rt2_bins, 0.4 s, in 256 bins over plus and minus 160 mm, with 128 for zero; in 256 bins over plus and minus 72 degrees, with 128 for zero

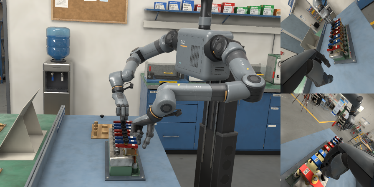R 433 -125 181, 1 0 -100, 15 99 0, 20, tips 17 29 124, 25 65 125, 6 65 124, -13 40 67. L 539 300 216, 17 4 -98, -25 97 0, 13, tips 16 -26 123, 25 -67 125, 6 -43 74, -13 -40 67. Base. Camera 1129 1417 719, -44 -87 -23, -89 45 5

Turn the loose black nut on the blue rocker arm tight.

0 128 128 128 128 128 87 247 128 134 126 129 126 127 128 126 127 128 128 126 128 128 128 128 128 128 221 128 128 128 128 128 128 128 128 128 128 128 128 128 128 128
